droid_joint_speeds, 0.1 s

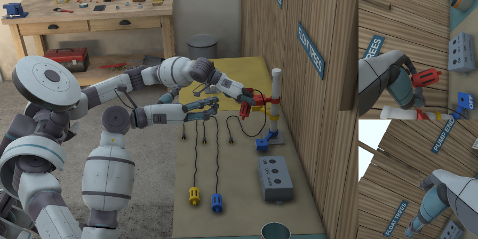R joints 103 62 -20 132 47 -74 139, 667 -255 582, 70 72 3, 72 -69 -6, 119, tips 21 -14 152, 30 130 154, 6 130 155. L joints 116 49 -64 100 58 -50 -13, 926 192 276, 67 15 -72, -49 83 -28, 20, tips 24 -30 133, 26 -85 135, 9 -56 79. Torso joints 299. Base. Camera 598 -1403 1211, 1 85 -53, 100 -6 -7

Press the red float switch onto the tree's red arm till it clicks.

[0.00, 0.01, 0.00, 0.00, 0.00, 0.00, 0.00, 0.00, 0.000, 0.000, 0.000, 0.000, 0.000, 0.000, 0.000, 0.000, 0.000, 0.09, 0.23, 0.04, -0.17, 0.48, 0.26, -1.08, 0.96, 0.000, 0.000, 0.000, 0.000, 0.000, 0.000, 0.000, 0.000, 0.000, 0.001, 0.000, 0.000, 0.00]
